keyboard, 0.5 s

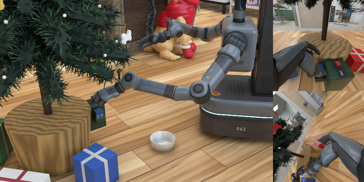R 39 537 1875, -58 14 -80, -75 29 60, 96, tips 17 -13 122, 29 106 124, 6 107 125, -18 107 121. L -230 741 1501, -49 76 42, 74 11 66, 37, tips 16 -10 123, 27 -83 125, 6 -44 75, -13 -40 67. Camera 1030, -2 42 91, 100 4 0

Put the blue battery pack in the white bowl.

L> d14 f16 s26 i8 q5 l5
